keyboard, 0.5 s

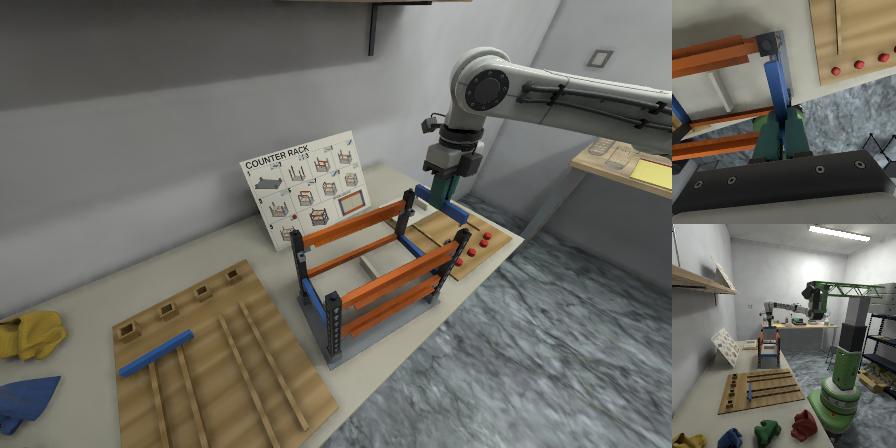R 223 300 396, 3 100 -6, 88 0 47, 11. Base. Head -37 43. Camera 593, 0 68 73, 100 0 0

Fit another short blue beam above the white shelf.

> a2 f9 x11
